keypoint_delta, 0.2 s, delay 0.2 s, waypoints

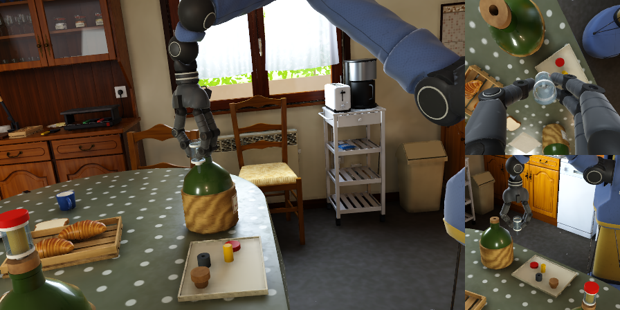R -121 241 1010, 0 100 0, 79 0 -62, 25, tips 0 -24 175, 15 24 177, -15 24 177. Camera 518, -3 25 97, 100 10 0

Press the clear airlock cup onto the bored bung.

R501443574512499493488499510t500520492i500483494m500484495
